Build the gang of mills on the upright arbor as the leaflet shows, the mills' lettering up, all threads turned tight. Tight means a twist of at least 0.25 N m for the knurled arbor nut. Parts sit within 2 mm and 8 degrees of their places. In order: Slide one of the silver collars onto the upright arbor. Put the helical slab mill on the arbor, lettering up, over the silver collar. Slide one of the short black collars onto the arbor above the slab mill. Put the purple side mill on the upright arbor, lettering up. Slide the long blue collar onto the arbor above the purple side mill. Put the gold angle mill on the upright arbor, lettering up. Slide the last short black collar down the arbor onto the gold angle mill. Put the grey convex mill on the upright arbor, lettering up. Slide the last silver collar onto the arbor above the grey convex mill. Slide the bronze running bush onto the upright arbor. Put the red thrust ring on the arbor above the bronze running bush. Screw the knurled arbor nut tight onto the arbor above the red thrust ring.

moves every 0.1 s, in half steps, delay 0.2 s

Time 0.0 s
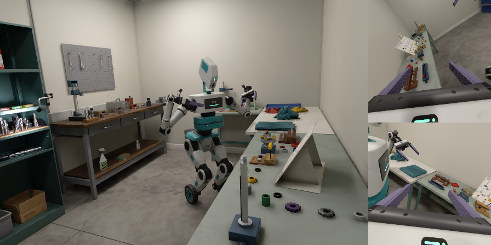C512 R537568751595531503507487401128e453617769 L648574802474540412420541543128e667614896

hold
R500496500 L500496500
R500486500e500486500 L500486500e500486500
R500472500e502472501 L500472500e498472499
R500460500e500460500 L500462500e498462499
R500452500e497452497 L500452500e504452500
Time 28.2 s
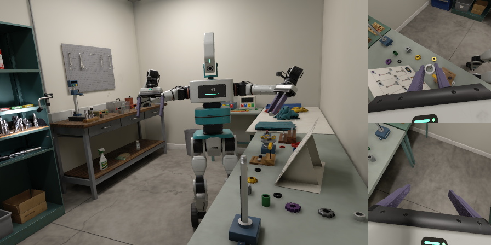C512 R442559596488588455403500525128e425542684 L612564573441579483473500596033e665540652

R501500502 B527498424
B527498426
B525498430
B523499435
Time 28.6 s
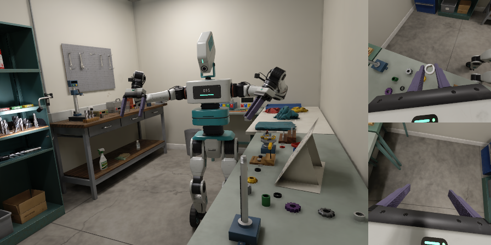C512 R412559614478588459412500547128e416542704 L571564552439579498496500600033e642540617

B521499442
B518499450
R500500497 B514499460
B510500471
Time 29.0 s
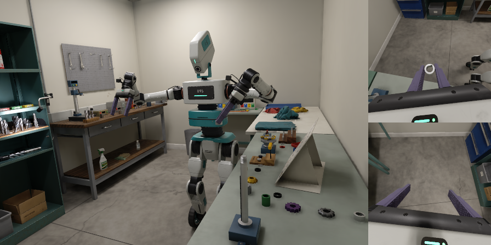C512 R389560635470588464423500564128e411542722 L533564542439579510517500599033e615540591

L504498502 B506500482
B503500493
R503498497 L504498499 B505500502
B512500508
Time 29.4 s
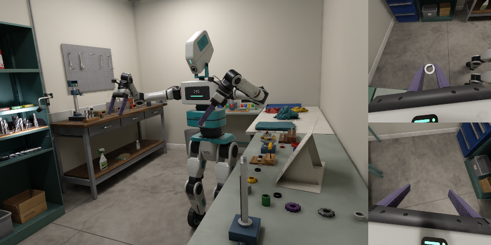C512 R380560646467588467429500571128e411542730 L514564540441579516526500597033e601540581

L500502497 B522500514
B531501519
B539501524
L503502497 B545501529
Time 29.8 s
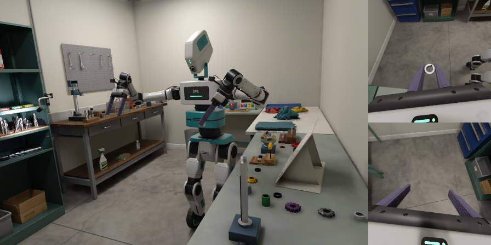C512 R379559639467588466428500569128e407542723 L515564536440579514524501597033e601540578

B551501533
B557502536
R500500497 B562502539
B566503542
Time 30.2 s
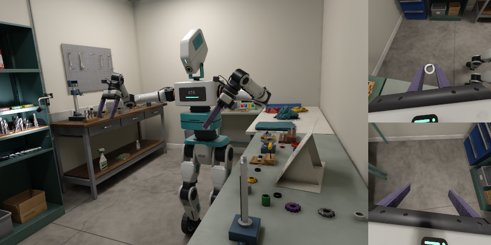C512 R374559609470588464422500563128e395542695 L519564518439579509515500599033e601540568

B568503543
B568503544
B568503544
R500500500 B567503543
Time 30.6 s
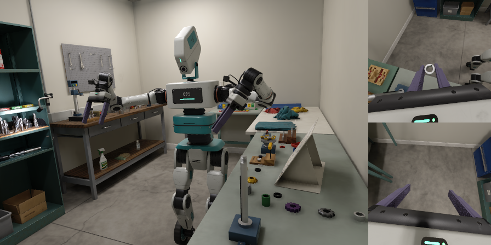C512 R372559564475588460415500553128e381542652 L527564492438579501503500600033e601540552

B565502542
B562502540
L501498502 B557502537
B552502533
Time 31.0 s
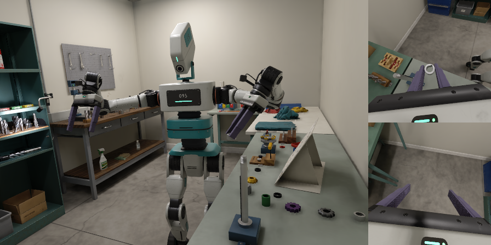C512 R375560517481588457409500541128e373542606 L539564467439579493489500599033e604540536

L501498502 B545501529
B538501524
L499498502 B530501519
B522500514
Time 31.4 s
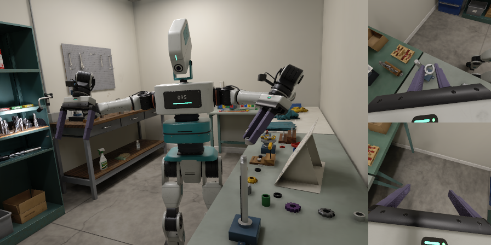C512 R382560481485589456405500531128e371542570 L550564448440579487479500598033e608540524

R499498504 L498498502 B513500509
hold
hold
hold
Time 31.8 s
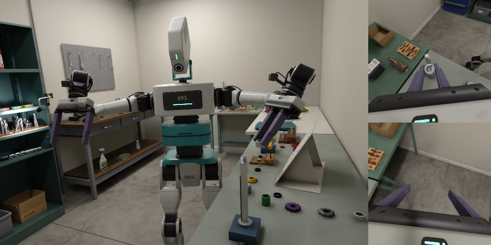C512 R387560465487589455404500527128e371542553 L556564440440579484475500597033e610540519

hold
hold
hold
hold
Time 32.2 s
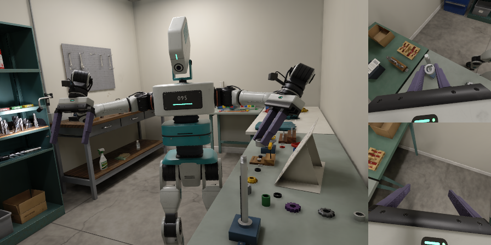C512 R387559466487588455404500527128e371542554 L556564441441579484475500597033e611540519

L478502490
L453504481
L438504476500502500500
L438504476
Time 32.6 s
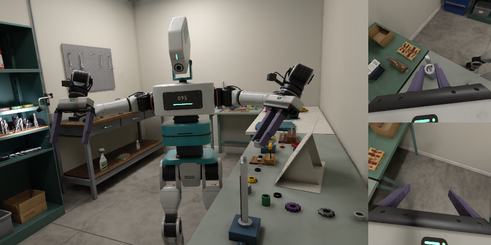C512 R387559466487588455404500527128e371542554 L553564439440579484475500597033e610540518

L451510481
L467518486
L482526493
L495530497
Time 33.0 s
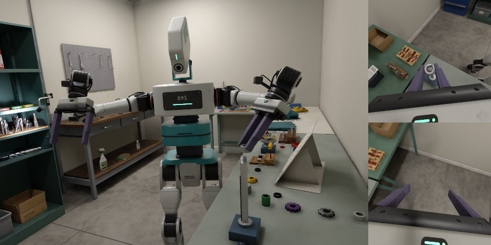C512 R387560466487588455404500527128e371542554 L541566435440579485476500597033e602540512

L500532500
L500532502
L500540500
L502546500
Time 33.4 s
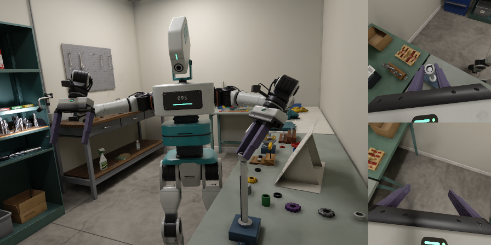C512 R387559466487588455404500527128e371542554 L539573434440579485475500597033e602543512

L500550500
L500550500
L500544500
L500540500
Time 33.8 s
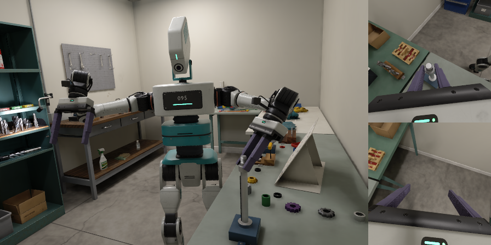C512 R387559466488588455404500527128e371542554 L539583434440579485475500597033e603547513

L500546500
L500560500
L500570500
L500572500
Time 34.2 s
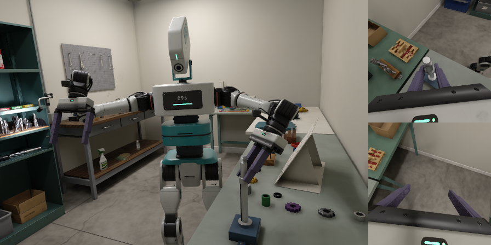C512 R387559466488588455404500527128e371542554 L539594434440579485475500597033e603551515

L500574500
L500574500
L500574500
L502570500
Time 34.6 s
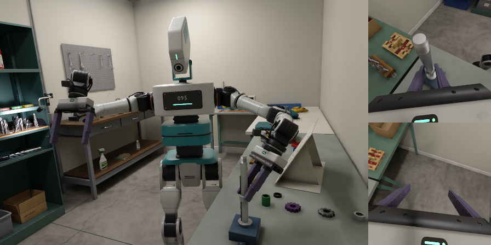C512 R387559466487588455404500527128e371542554 L539610434440579485476500597033e602558516

L500558500
L500544500
L502530500
L500518500
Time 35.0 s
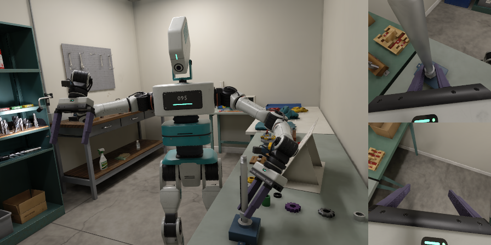C512 R387560466487588455404500527128e371542554 L539624434440579485476500597033e599564516

L500510500
hold
hold
L500502500500500500515
hold
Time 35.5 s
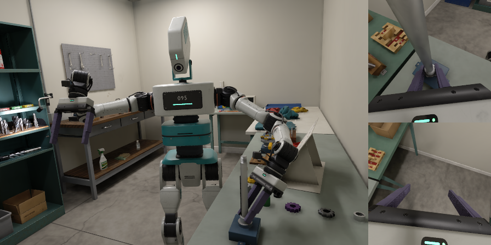C512 R387559466487588455404500527128e371542554 L539628434440579485475500597033e598565516

hold
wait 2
L500500500
L500484500
L500458500
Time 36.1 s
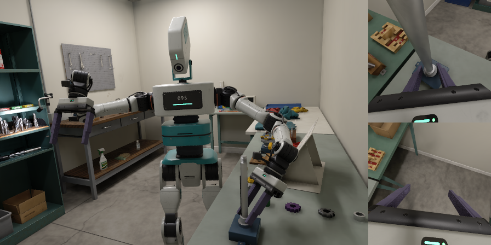C512 R387560466487588455404500527128e371542554 L539628434440579485475500597048e598566516

R511500504500492500460 L500432500
R533502510498480500460 L500410500
R555504517496466501460 L500396500
R572506524496456501500 L500392500
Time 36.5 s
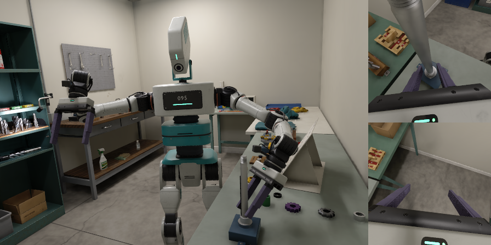C512 R388560466489588455403500524128e371542554 L539620434440579484475500597048e600562517

R583506528496448499500 L500394500
R588506529498444498460 L498394500
R588506529498444498478 L498392500
R590506529497444496500 L500392500
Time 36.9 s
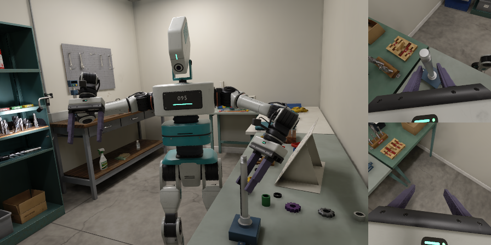C512 R403561471503587450400499493088e369544558 L540597434440579484475500597048e603553515

R590504531495446497500 L508404500502492498500
R590506531497446496500 L523422503501474496500
R588506533497444496500 L538446507501458496500
R588506533497444496500 L550470506503450495500
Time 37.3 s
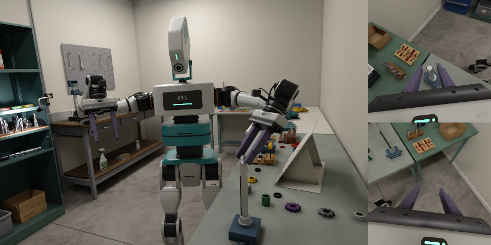C512 R422562478524585454412499452066e369547559 L540573434441579483473500596048e602544513

R586504533497446495500 L552484506505444495500
R581504535499448494500 L555488507505442495500
R568504531499456496500 L555488509505442495500
R552504524500468498500 L555490511507444496500
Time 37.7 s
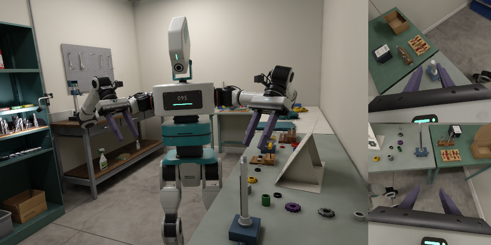C512 R442563485544583466439500421066e372550554 L550565435454582465440500580048e612540520

R534504516500480498500 L555490511507444496500
L556488513507442496500
R502500502500498500500 L554488514507444496500
L552488514508446498500e503480505
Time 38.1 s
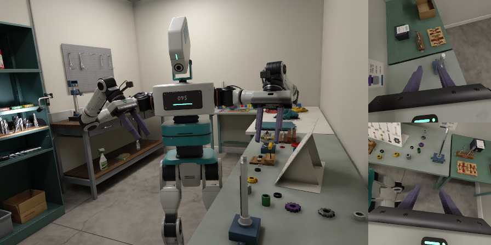C512 R453564490553582478462500408066e376552549 L562563438475585453412500547048e617537526

L546490513506452499500
L535492511504464499500
L520496506504478499500
hold
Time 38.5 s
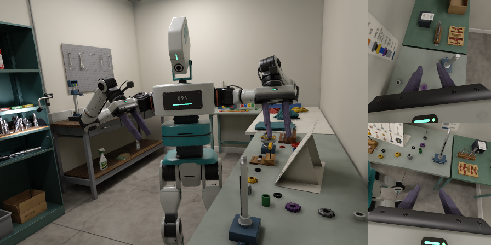C512 R454564491553582479463500407066e376552549 L574560441496587452400500509048e618534527

L502500500500498500500
hold
hold
B500500502
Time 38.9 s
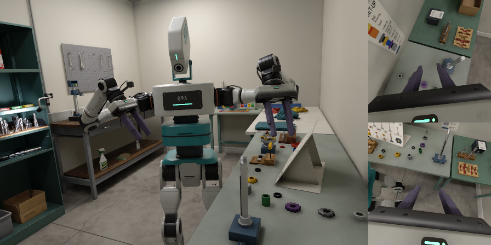C512 R454564490553582479463500407066e376552549 L576559441501588453400500498048e618533526

B499500509
B499500519
B498500529
B498500538
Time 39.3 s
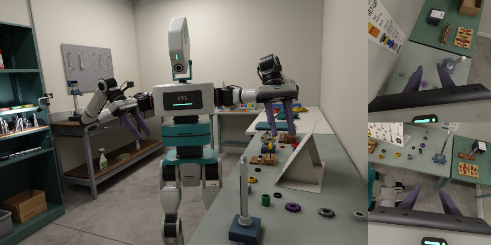C512 R455564490553582479464500407066e376552548 L578559442501588453400500497048e618533528

R502500500 L502500502 B497500546
B497500554
B497500562
B497500568
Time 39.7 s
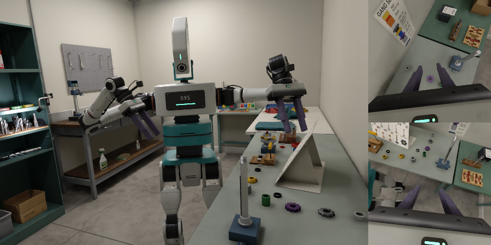C512 R467564487555582485474500403066e383552535 L595559453507588453401500486048e625533542

B496499572
R502500500 L502500502 B495499575
B495500578
B496500579
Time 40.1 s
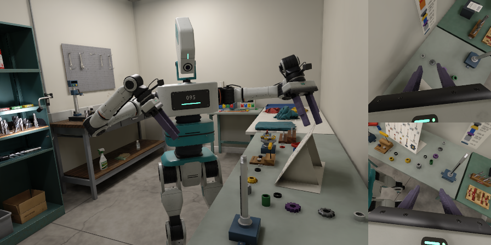C512 R490564484557582497494500400066e398552514 L622559477516588455406500467048e634533571

B496500579
B496500578
B496500575
L500500500 B496499571
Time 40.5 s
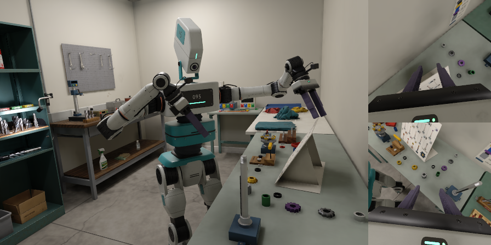C512 R518564487556582511519500402066e421552494 L648560512526588460417500445048e636533606

B496499566
B497500561
B498500554
L501502498 B498500545
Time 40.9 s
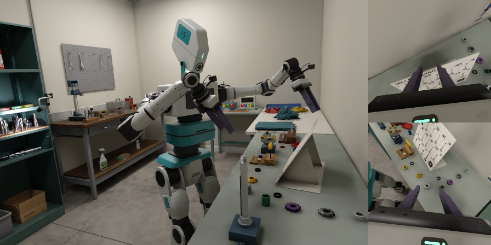C512 R542564495552582523540500408066e445552480 L662559548534588467431500428048e631533637

R498500499 B498500536
R497500497 L497498497 B498500527
B499500518
R499500499 L500500497 B499500508
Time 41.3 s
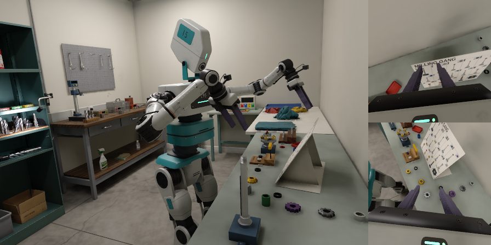C512 R556564503548582530553500415066e463552475 L668560573539588472442500419048e624533657

hold
R499500499
L500500500
hold
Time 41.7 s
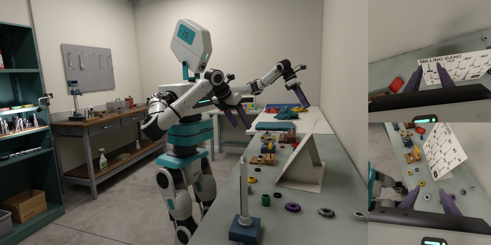C512 R559564505547582532555500417066e467552474 L668559579539588474444500417048e622533661

hold
hold
R501522499500498500500
R506546497
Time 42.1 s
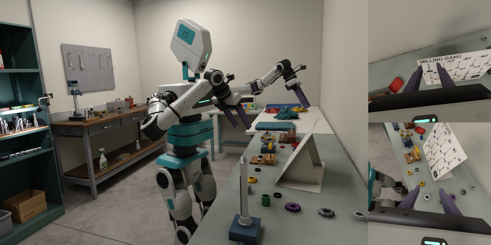C512 R559564505548582532555500417066e466552474 L668560578540588474444500417048e622533661

R510568496500496500500
R510582496500496500500
R507590498500496500500
R504592501500494500500
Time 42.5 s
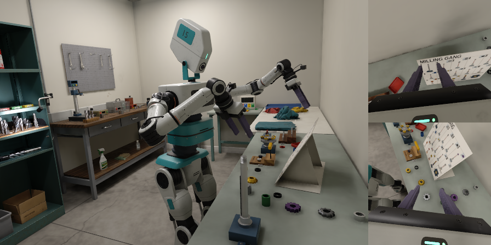C512 R560575505547582533557500418066e464556475 L668559578539588474444500417048e622533661

R501594504500494500500
R499594507500496500500
R499594507499496499500
R500592506499496499500
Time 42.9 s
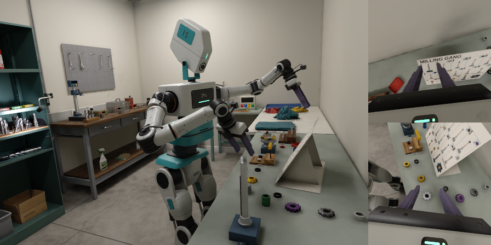C512 R561596505545582535561501420066e460564478 L668559578539588474444500417048e622533661

R503588503500496500500
R504580501500496500500
R501562501
R499544501
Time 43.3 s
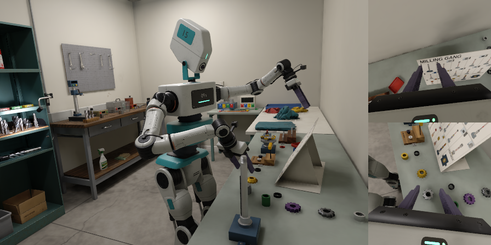C512 R561616506544582536563500423066e457571481 L668559578540588474444500417048e622533661

R500524500
hold
hold
hold
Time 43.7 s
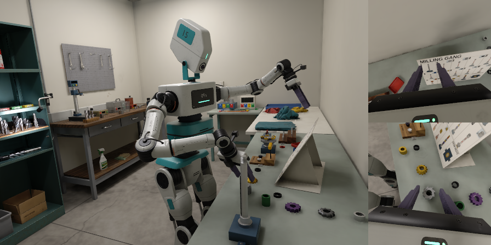C512 R561624506544582537564500423066e456575483 L668559578540588474444500417048e622533661

hold
hold
R501498499
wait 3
R500514500
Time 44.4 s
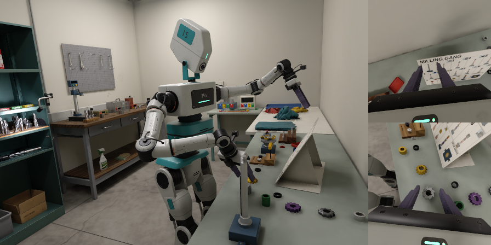C512 R561624506544582536564500423066e457575483 L668559578540588474444500417048e622533661

R500530500
R499534501
R499528501
R500524500
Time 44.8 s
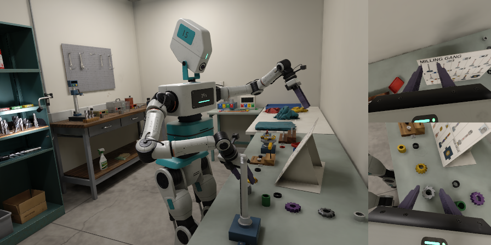C512 R561628506544582536564500423066e457576484 L668559578540588474444500417048e622533661

R500524500
R500524500
R500522500
R500514500
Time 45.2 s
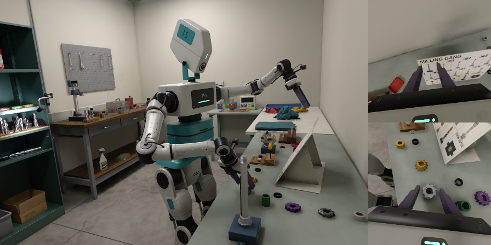C512 R561633506544582536564500423066e456578485 L668559578540588474444500417048e622533661

hold
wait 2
R499500499500500500460
R499500499500500500460
R500500500500500500460
